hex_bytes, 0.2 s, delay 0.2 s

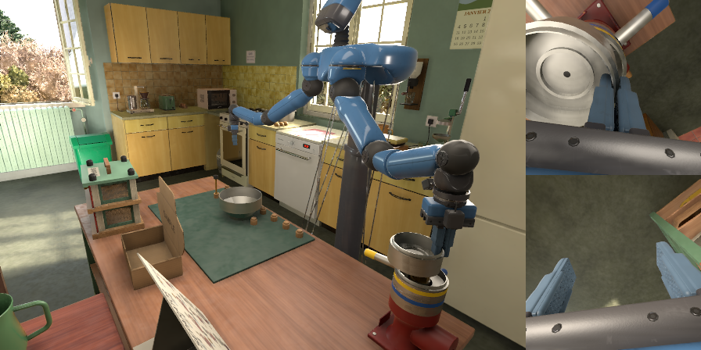R -190 499 2089, 0 100 0, 14 0 -99, 94. L 422 395 611, 4 100 -2, 98 -5 -17, 8. Base. Camera 1453, 1 34 94, 100 -2 0

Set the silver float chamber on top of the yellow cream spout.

8008008008008008000007F2818800800800800FFF800800800
